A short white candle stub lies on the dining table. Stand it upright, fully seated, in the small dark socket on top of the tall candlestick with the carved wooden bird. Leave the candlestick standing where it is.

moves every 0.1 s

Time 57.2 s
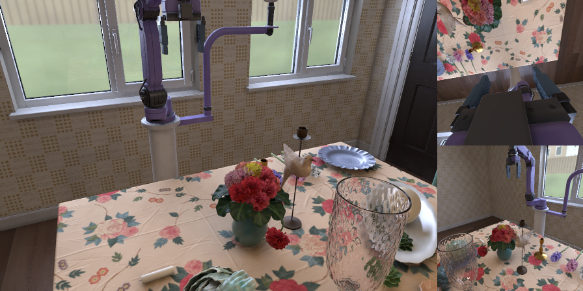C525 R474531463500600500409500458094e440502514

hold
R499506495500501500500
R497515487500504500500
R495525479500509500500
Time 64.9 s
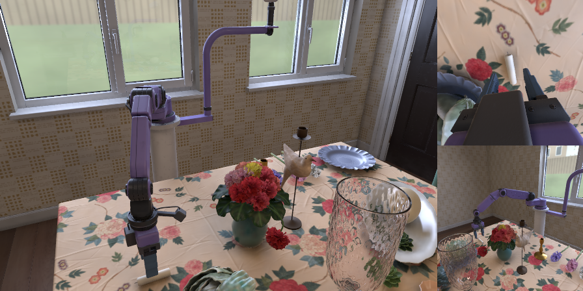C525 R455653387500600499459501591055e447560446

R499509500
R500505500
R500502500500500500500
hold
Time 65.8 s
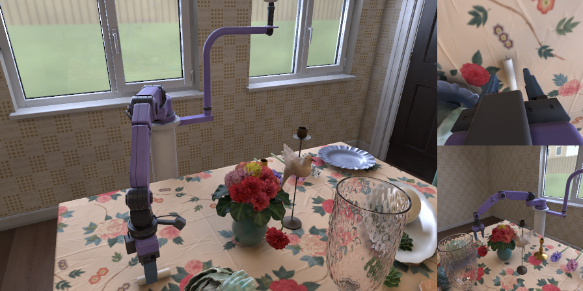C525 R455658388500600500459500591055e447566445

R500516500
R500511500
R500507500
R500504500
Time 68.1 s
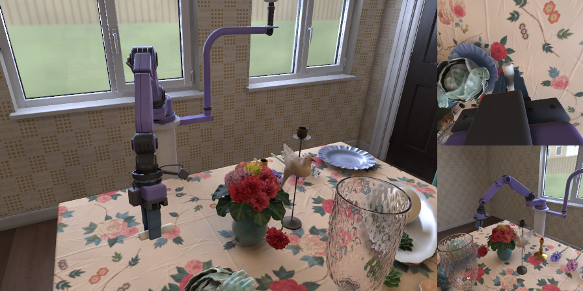C525 R460626389505596471439526575019e448532459

R519458507487488500500
R521460508487487500500
R521462509487487501500
R523463510487488501500e498478529
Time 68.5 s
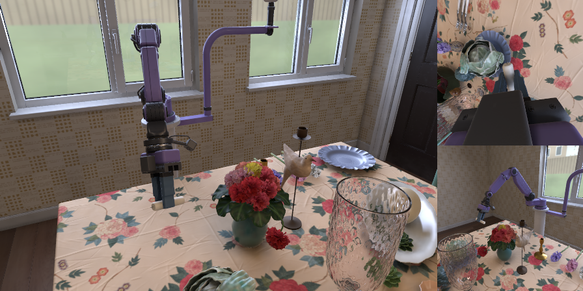C525 R468610392511589456428537558019e449519472

R526465511487488500500
R527466512486487500500
R529468514486487501500
R530469514486488501500
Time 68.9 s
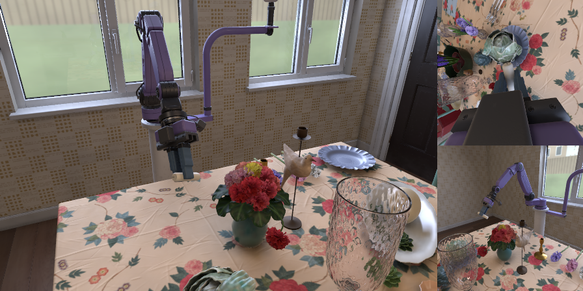C525 R479595397521578441418547534019e449511484

R531470515487488500500
R532471516487488500500
R534473517486488500500
R534475517485488500500
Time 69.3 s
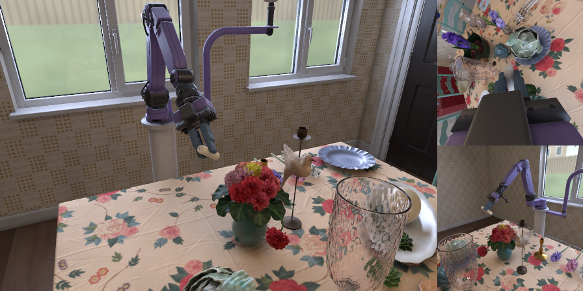C525 R493582404532565431414551508019e452506495

R535477518486488500500
R536478519486488500500
R536479519486488499500
R537480520486489499500
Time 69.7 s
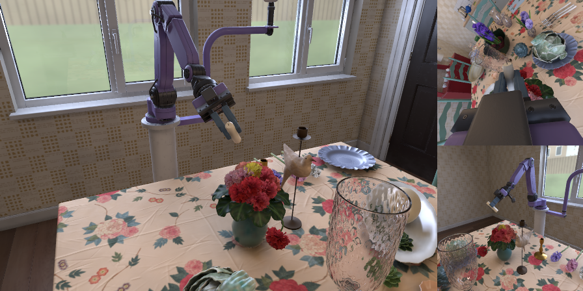C525 R511570414547547426416550478019e456504504

R538482521485489499500
R538484521485489498500
R539485521485489498500
R540487522485489498500
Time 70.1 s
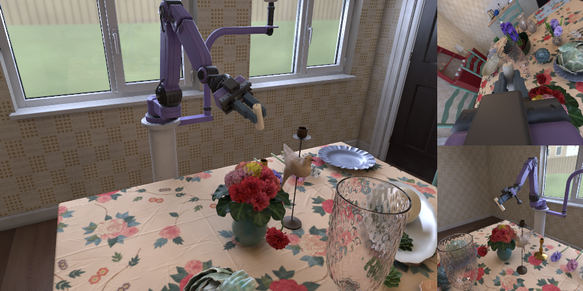C525 R525563422559531426422545457019e462504508

R540489523485490497500
R541491524485490497500
R543495526485490496500
R543499526486490496500
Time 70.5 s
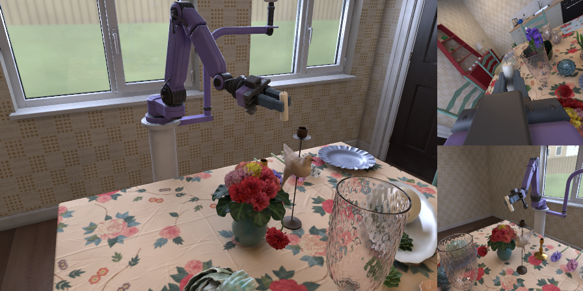C525 R543559432571511431432535436019e472506507

R536505522490492497500
R527510517495494498500
R517512510
R509511505500498500500
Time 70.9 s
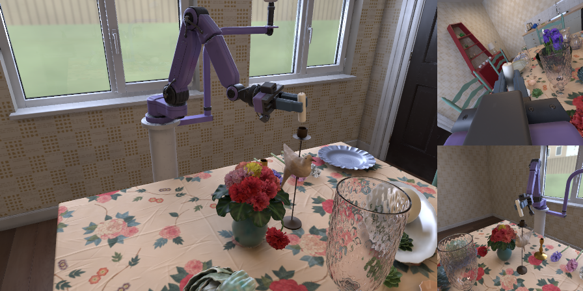C525 R558562442579500438441530425019e482509504

R503508502
R500505500
hold
hold
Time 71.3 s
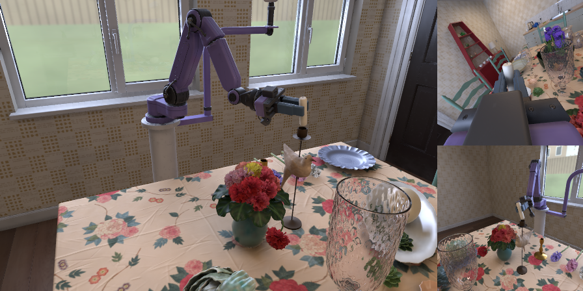C525 R559565442579500439442529424019e483510503

hold
R500503501
R501506501
R501506501
R500504500
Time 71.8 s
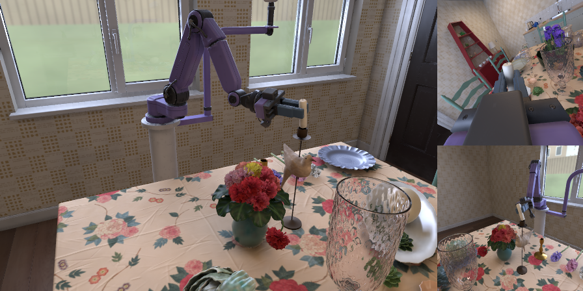C525 R559567443579500439442530424019e485511502

R499504499499500501500
R499503498498500502500
R499502499497500502500
R500502501496500503500
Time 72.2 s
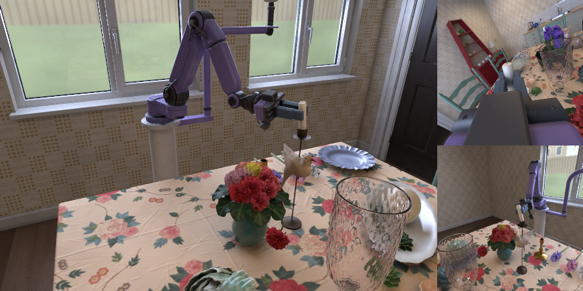C525 R559568442579500439441527424019e485512501

R502503503494500505500
R503503504492500507500
R503504504491500507500
R504505505491500507500
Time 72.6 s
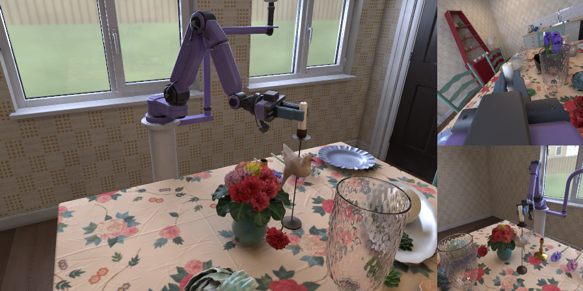C525 R560570444579500439439512421019e487512501

R504507504492500506500
R502508503494500505500
R501506502497500503500
R501505501
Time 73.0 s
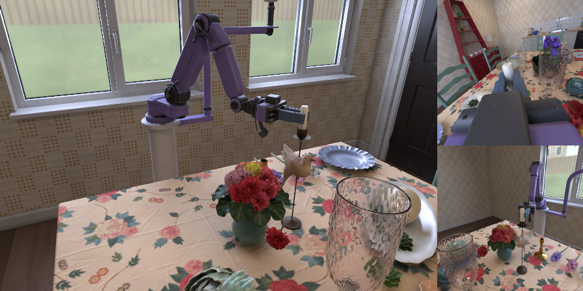C525 R561572445579500439439500421019e489514501

R500503500
R500502500500500500500
hold
hold
R500502500500500500531
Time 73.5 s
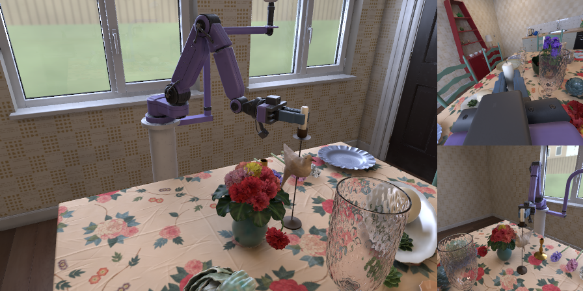C525 R561573445579500439439500421019e490514501

hold
hold
hold
hold
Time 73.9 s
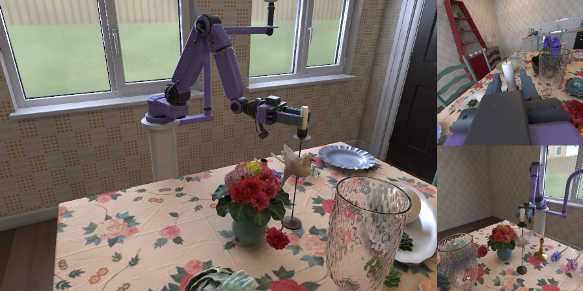C525 R561573445579500439439500421042e490514500

hold
hold
hold
R498498502
R493495505
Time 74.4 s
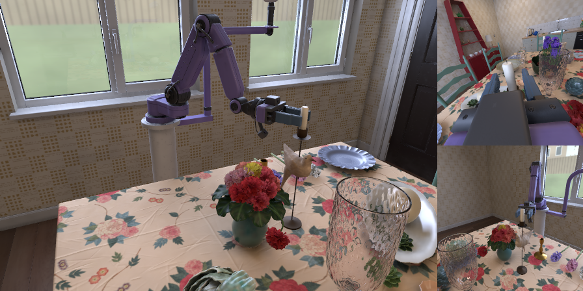C525 R560573446579500439439500421050e490514501

R487491510500500500521
R482488514
R479485517500500500540
R476483519500500500534
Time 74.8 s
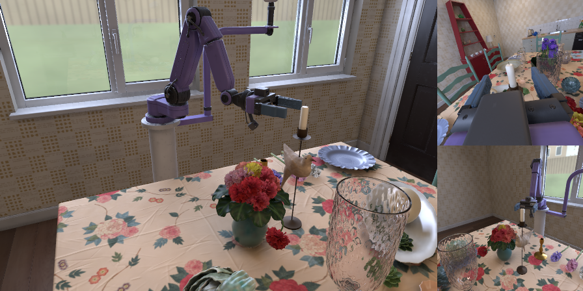C525 R553568451579500439439500421088e483509506

R478484518500500500505
R483487514
R489491508
hold
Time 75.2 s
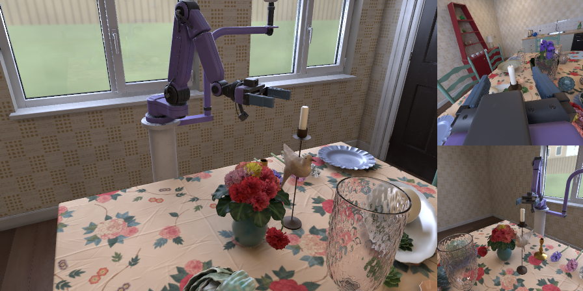C525 R545562457579500439439500421093e473504514

hold
hold
R500500500
hold
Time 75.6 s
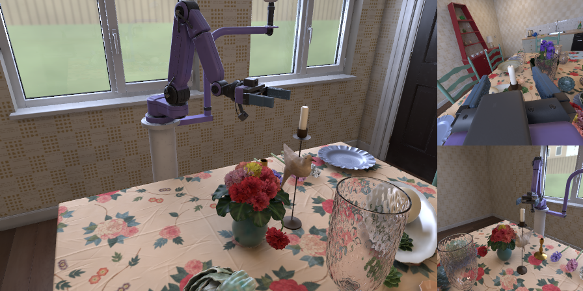C525 R545562457579500439439500421093e473504514

hold
hold
hold
hold
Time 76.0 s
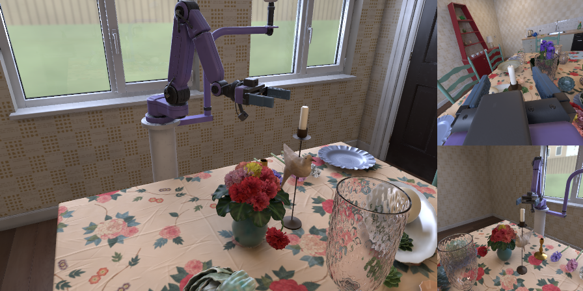C525 R545562457579500439439500421093e473504514

done
